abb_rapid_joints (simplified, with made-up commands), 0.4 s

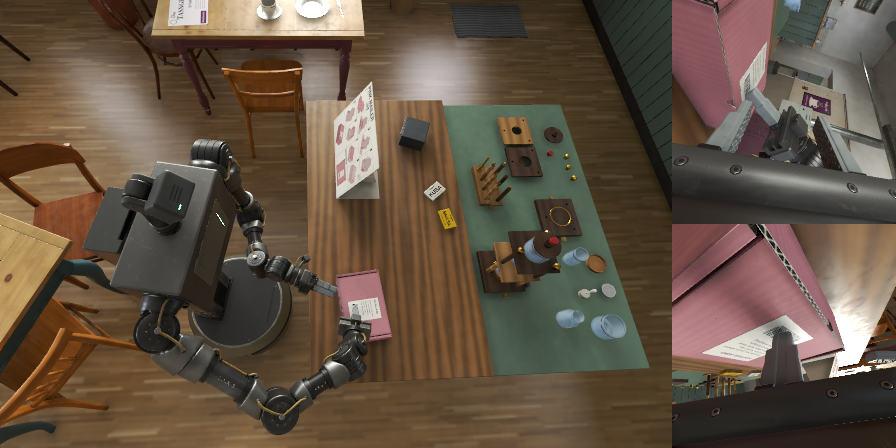R joints 66 27 -79 75 -55 8 44, 589 -78 877, 4 64 -76, -100 5 -1, 0. L joints 6 2 -65 109 56 -24 -100, 491 -24 937, 97 -23 -13, 14 2 99, 70. Torso joints 784. Base. Camera 490 -302 2249, -1 38 -92, 99 14 4
T_ROB_R: MoveAbsJ [66.0,26.7,-78.6,74.8,-55.3,7.9,44.1], v10, fine, tool0;
T_ROB_R: g_MoveTo 0.0;
T_ROB_L: MoveAbsJ [6.2,1.8,-65.0,108.7,56.2,-24.2,-99.7], v10, fine, tool0;
T_ROB_L: g_MoveTo 69.6;
Set_torso [783.9];
Set_base [0.0,0.0,0.0];

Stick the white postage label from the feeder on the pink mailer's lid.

T_ROB_R: MoveAbsJ [68.7,28.7,-76.9,77.9,-58.6,8.5,46.6], v80, fine, tool0;
T_ROB_R: g_MoveTo 40.0;
T_ROB_L: MoveAbsJ [6.1,1.7,-65.1,108.7,56.3,-24.1,-99.9], v10, fine, tool0;
